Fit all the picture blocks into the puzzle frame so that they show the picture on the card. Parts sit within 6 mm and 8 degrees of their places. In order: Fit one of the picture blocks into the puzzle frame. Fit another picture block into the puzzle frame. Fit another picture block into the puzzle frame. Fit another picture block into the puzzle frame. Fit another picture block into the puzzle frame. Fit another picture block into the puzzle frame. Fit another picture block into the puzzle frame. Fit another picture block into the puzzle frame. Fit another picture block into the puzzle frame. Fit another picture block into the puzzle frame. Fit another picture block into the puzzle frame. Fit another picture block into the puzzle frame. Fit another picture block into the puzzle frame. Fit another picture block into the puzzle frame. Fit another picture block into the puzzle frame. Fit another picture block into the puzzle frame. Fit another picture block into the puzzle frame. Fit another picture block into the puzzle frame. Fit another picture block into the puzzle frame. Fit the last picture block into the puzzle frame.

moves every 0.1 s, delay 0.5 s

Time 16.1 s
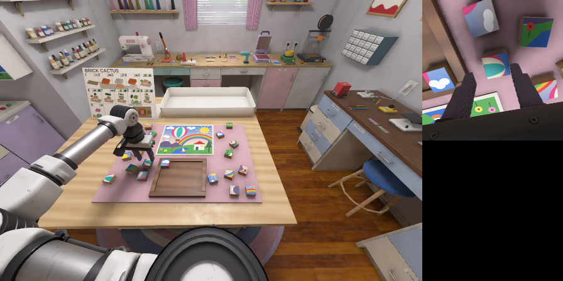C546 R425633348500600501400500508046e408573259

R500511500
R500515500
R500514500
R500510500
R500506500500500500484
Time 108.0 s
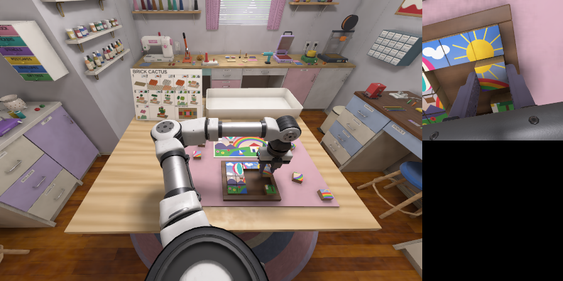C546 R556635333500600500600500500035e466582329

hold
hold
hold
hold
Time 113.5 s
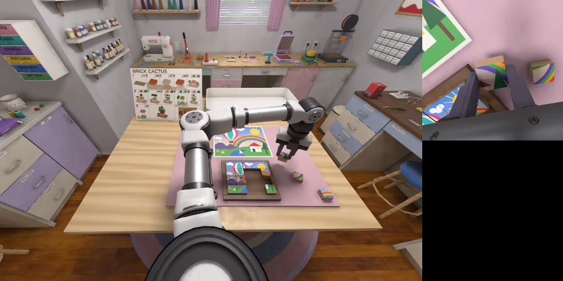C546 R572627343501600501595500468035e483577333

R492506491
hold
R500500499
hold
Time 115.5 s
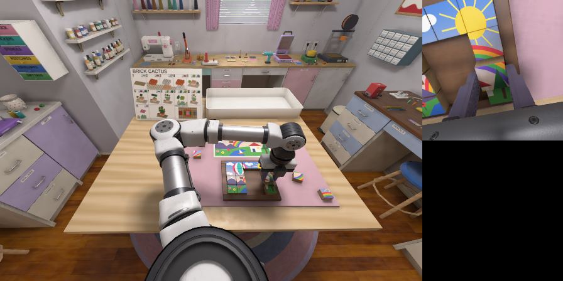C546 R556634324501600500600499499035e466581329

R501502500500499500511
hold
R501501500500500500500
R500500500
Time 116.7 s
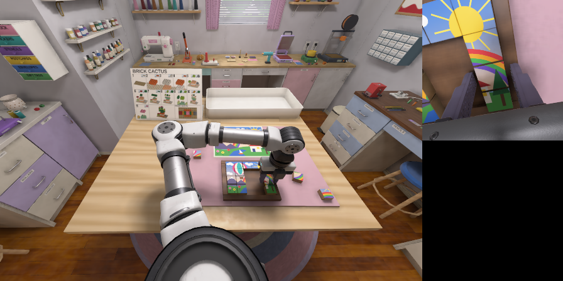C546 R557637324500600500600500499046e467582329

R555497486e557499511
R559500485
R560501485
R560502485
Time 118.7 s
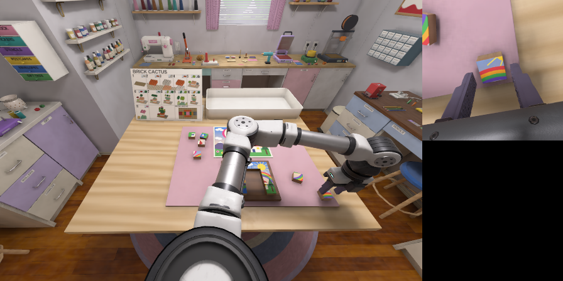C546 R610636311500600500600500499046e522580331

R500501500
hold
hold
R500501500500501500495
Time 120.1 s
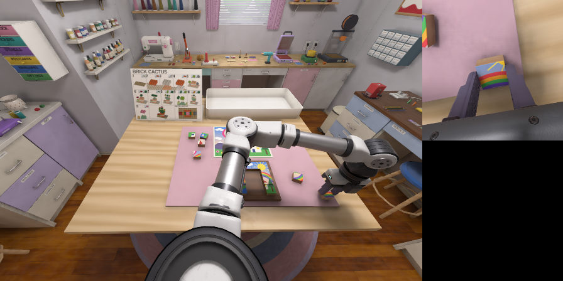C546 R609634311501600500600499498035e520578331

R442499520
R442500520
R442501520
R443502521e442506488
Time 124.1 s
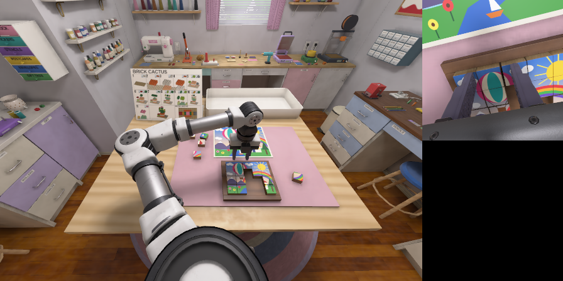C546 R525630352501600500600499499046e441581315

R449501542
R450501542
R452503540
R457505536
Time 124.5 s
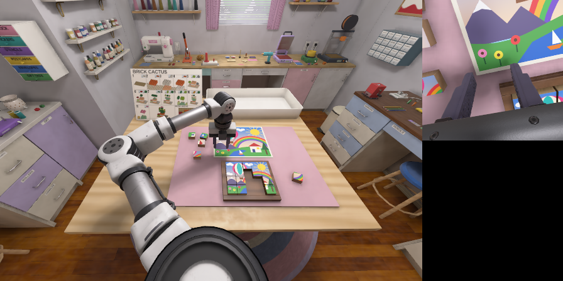C546 R505630369501600500600499499046e436582310

R468507527500501500500
R479506518
R491504509
R498501503501500501500
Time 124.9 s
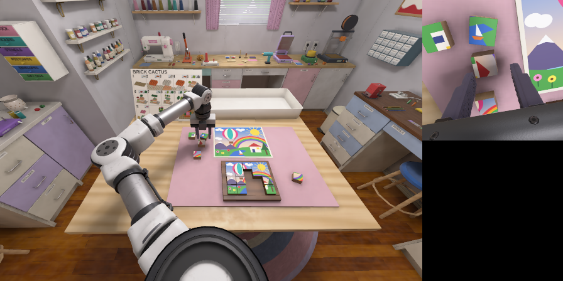C546 R484631385501600500600499499046e435581310

hold
R500500500
hold
R500503500
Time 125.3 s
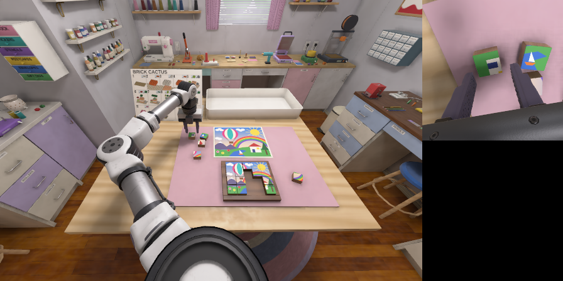C546 R472633395501600499600499498046e438581312

R501508500
R501513500
R500515500
R500513499
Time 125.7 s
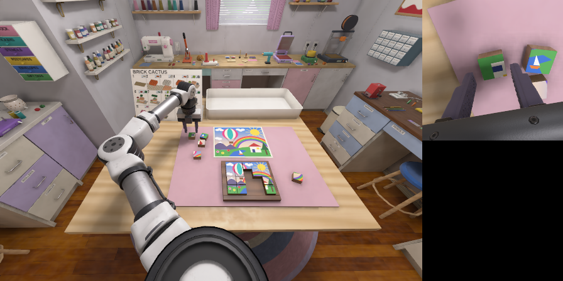C546 R472633395501600500600499498046e437581312

R500509499
R500505500500500500484
hold
R500501500
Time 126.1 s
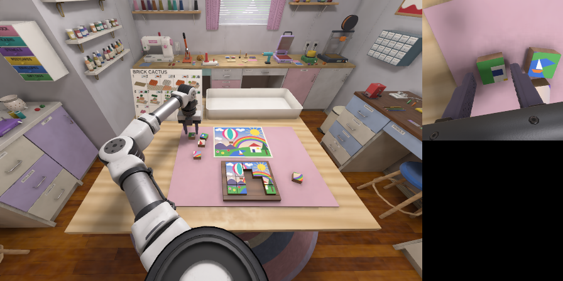C546 R472638395500600500600500498046e437583312

hold
hold
hold
hold
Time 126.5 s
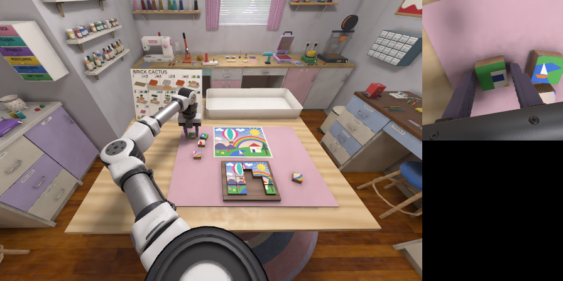C546 R472640395501600500600499498046e437584312

R500500500500500500495
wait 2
R501491499500499500500
R503482498500498500500e498495501
R507475493500496500500
R512475487500493500500
R523478476500486500500
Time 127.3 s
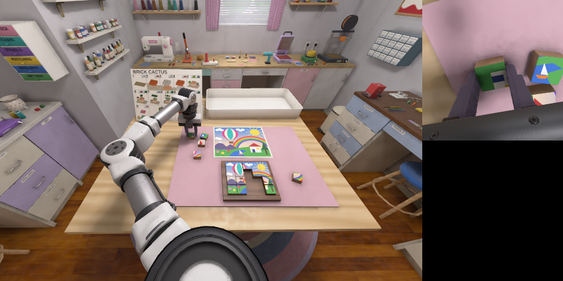C546 R472640395501600500600499498035e437585312

R533485465500480500500
R540492456500476499500
R543496453499474499500
R544499452499473499500
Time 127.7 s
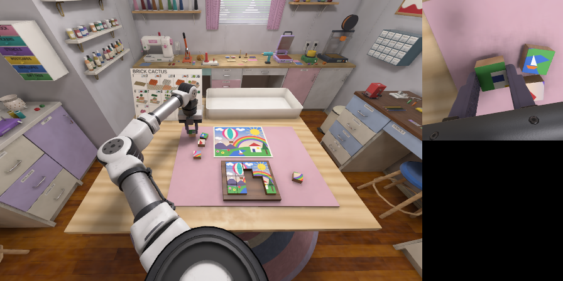C546 R476630391500600501600500506035e436581311

R545500452499473500500
R545500452499473499500e502504503
R545500452499473499500
R545501452499473499500
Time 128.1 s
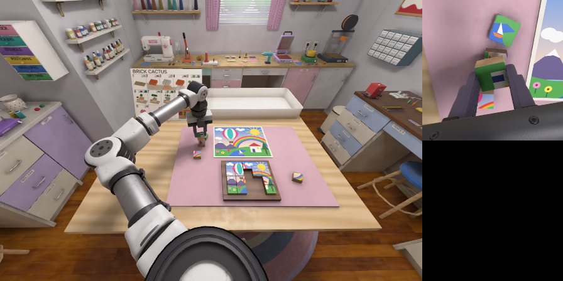C546 R489627377501600501594499534035e432579307

R545501452499473500500
R545500452499473500500
R545500453500473500500
R545501453500473499500
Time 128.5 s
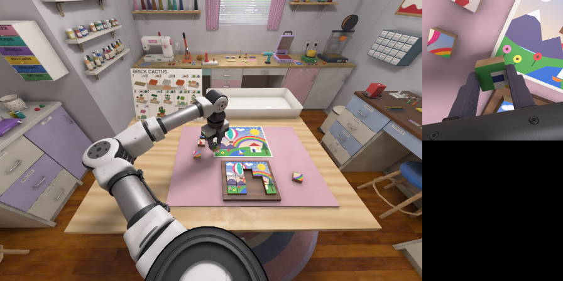C546 R507627358501600501575499566035e433580307

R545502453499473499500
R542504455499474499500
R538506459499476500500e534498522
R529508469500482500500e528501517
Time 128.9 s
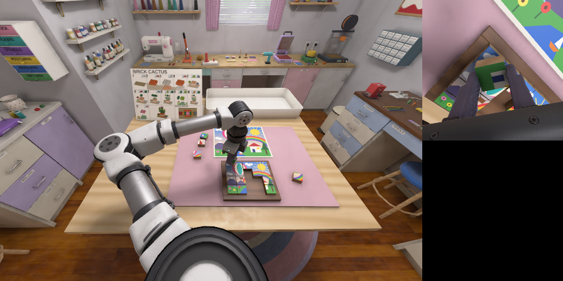C546 R525627339500600500546500589035e439578313

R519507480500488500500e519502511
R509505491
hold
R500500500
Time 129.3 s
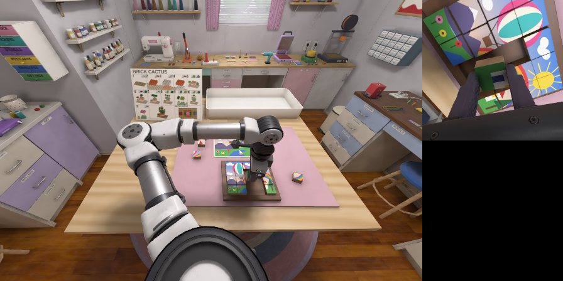C546 R542629320501600500512500599035e452576322

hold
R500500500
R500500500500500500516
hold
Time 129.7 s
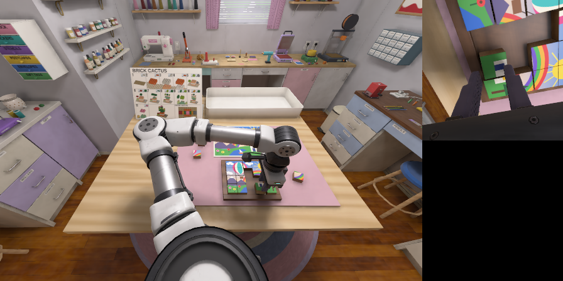C546 R547629315501600500501500600030e458575325

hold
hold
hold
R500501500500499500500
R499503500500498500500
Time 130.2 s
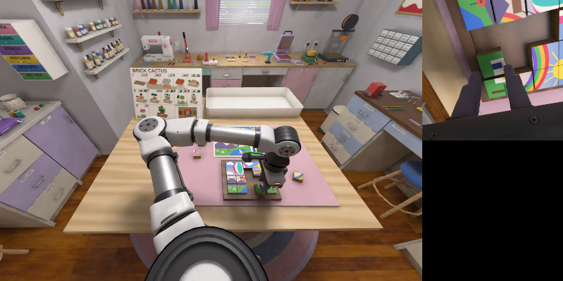C546 R547629315501600500501500600030e457575325

R498506500500497500500
R498509500500497500500
R498512500500498500500
R499514500
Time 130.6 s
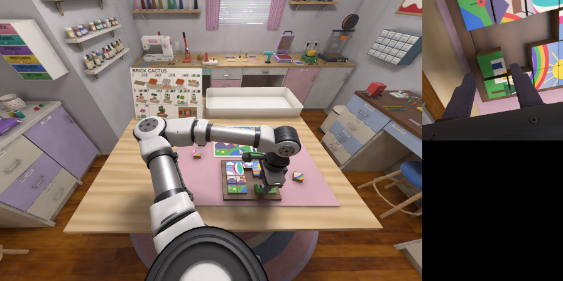C546 R547629315501600500501500600046e457575325

R500512500
R500508500500500500484
R500504500
R500502500
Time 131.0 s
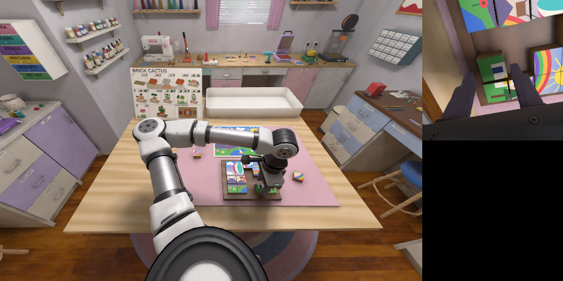C546 R547633315501600500497500600046e457577325

hold
hold
hold
R500500500500500500495
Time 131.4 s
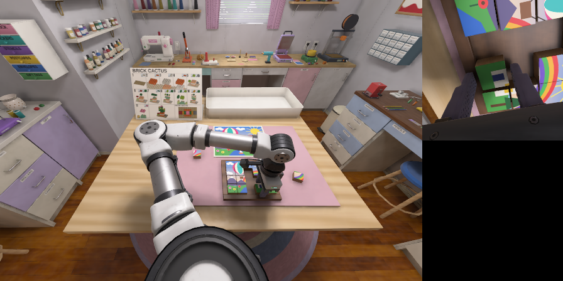C546 R546636315501600500497500600046e456578325

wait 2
R500495500
R500489500
R501483500
R501483500500501500500
R501487500500502500500
R501492501500503500500
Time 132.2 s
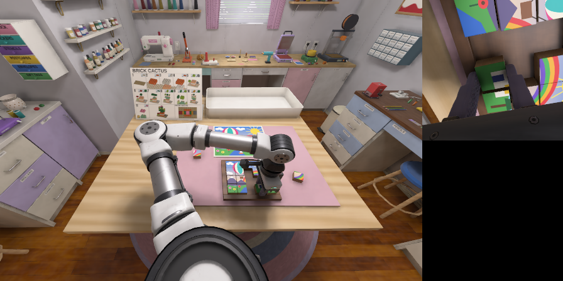C546 R547636315501600500497500600035e457578325

hold
R501499500
hold
hold
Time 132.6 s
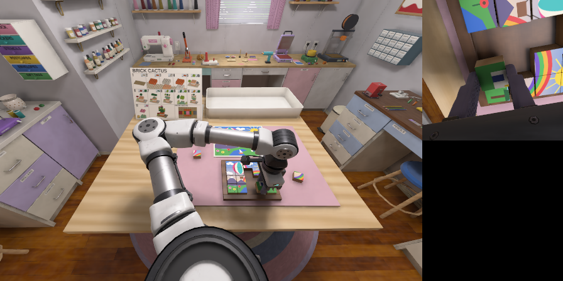C546 R547630315501600500498500600035e457575325

hold
R500506500
R501511500500501500500
R501515500
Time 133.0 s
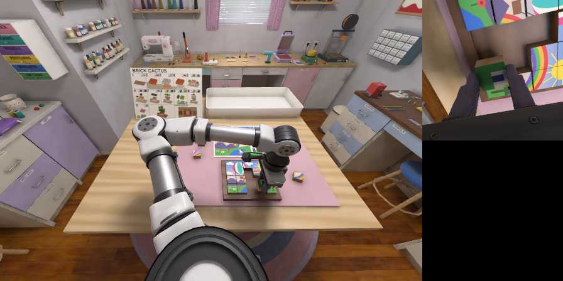C546 R547629315501600500500500600035e457575325

R500514500
R501511499
R502508498
R502505498
R501503499500500500511
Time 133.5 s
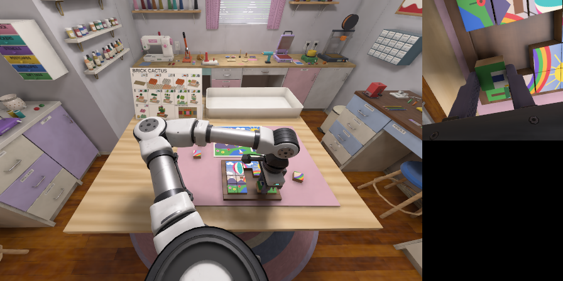C546 R547633315501600500501500600035e457576325

hold
hold
hold
hold
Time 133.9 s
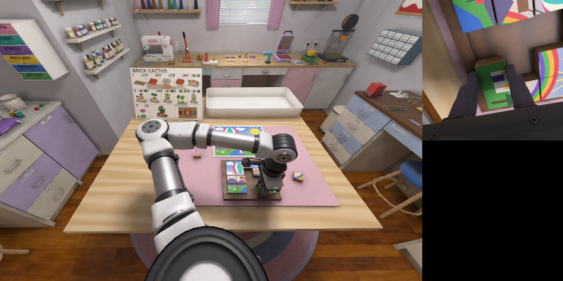C546 R548636315501600500501500600035e458578325

hold
R499493501
R497485502500501500500
R493482505500505500500
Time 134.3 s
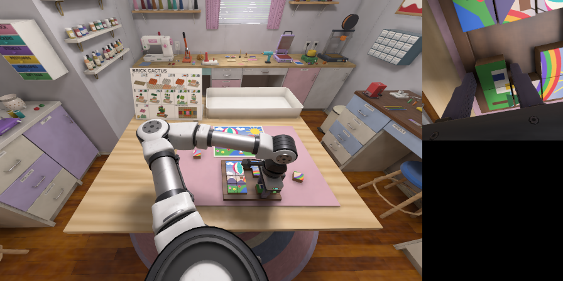C546 R548636315501600500501500600046e458578326

R486484509500510500500
R474489519499518500500e473503485
R462493527500525500500e461509477
R454497533500531500500
R450500535500534500500
R449500536500535500500
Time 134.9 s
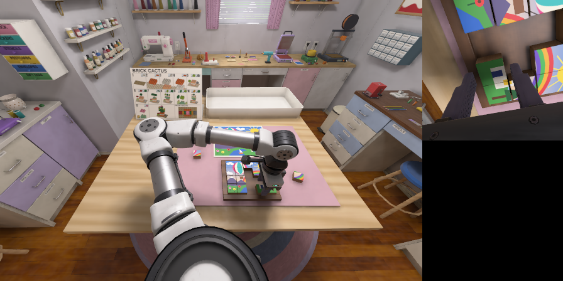C546 R546631316501600500505500600046e455575324

R449500536500535500500
R449500536500535500500
R449500536500535500500
R449501536501536501500
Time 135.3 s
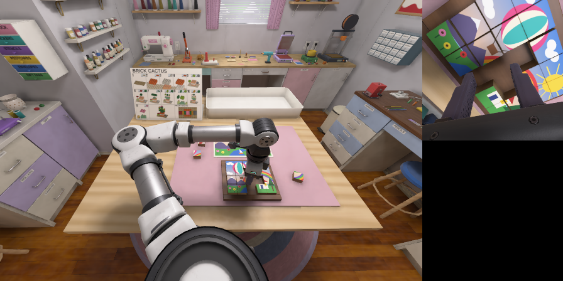C546 R531629327501600500540500592046e439579313

R450501536501535501500
R452504534501534501500
R455506531501531500500
R466507523501524500500e495508492
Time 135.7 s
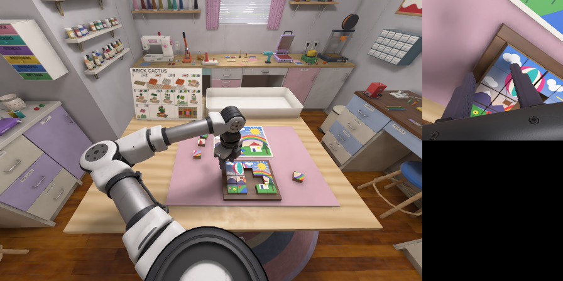C546 R510629341501600499578499563046e427581302

R479506515500515500500e499506498
R491504507500508501500
hold
hold
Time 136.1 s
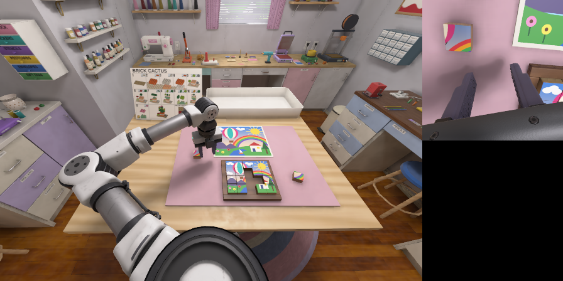C546 R490630356501600500598499520046e422582295

R501500500
hold
hold
R500505500
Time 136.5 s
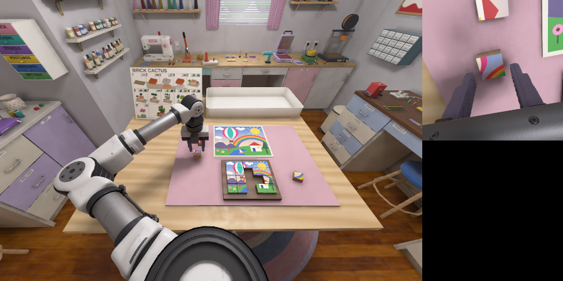C546 R482631361501600500600499501046e422583294

R500510500
R500513500
R500512500
R500509500
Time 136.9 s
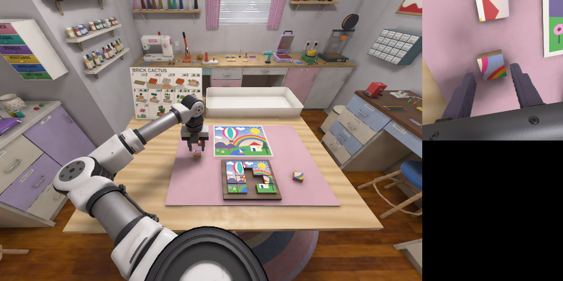C546 R482631361500600500600500501046e422583294

R500505500500500500484
R500502500
R500502500
hold
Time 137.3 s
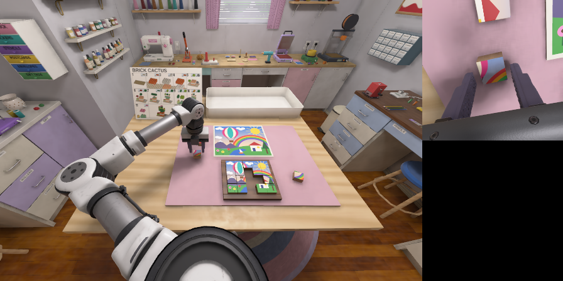C546 R482635361500600500600500501046e422585294

hold
hold
R500500500500500500495
hold
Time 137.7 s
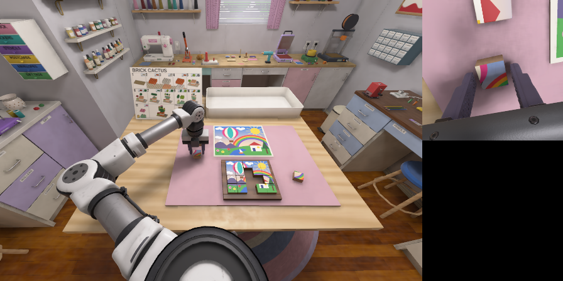C546 R482637361500600500600500501042e422586294

hold
R502492499
R504482498
R508475496
R514474493
R526478487
R538485481
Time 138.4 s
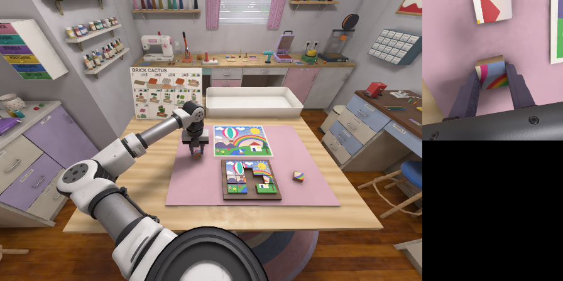C546 R482636361500600500600500501035e422585294

R547492477
R551496475
R552498475
R552499475500501499500
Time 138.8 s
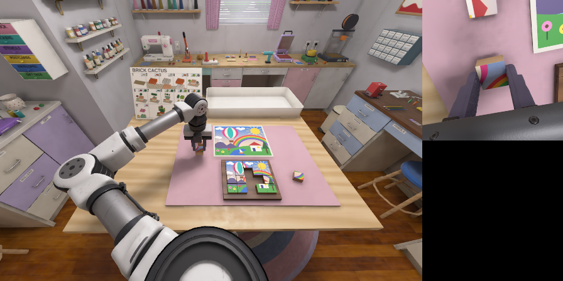C546 R488626358500600500600500501035e423580296

R551501475
R551502475
R549504476
R545506478499501500500
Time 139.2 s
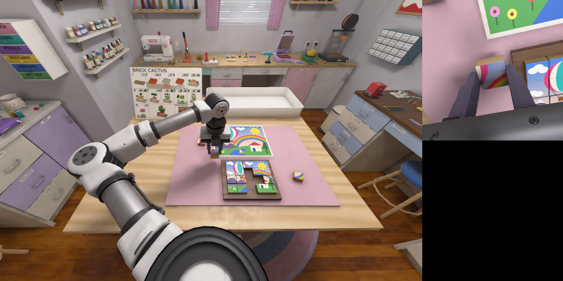C546 R508624348500600500600500501035e430578304

R534508483
R521507489e517507512
R509505495e507506505
R503502499
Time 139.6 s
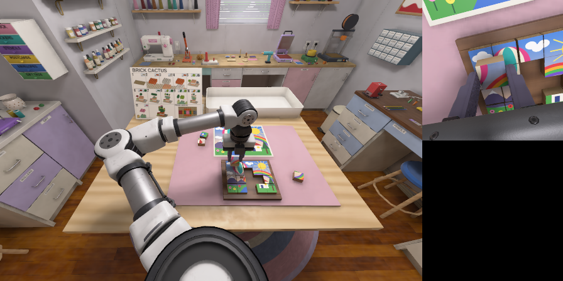C546 R528625338500600500600500500035e441576315

hold
hold
hold
R500501500
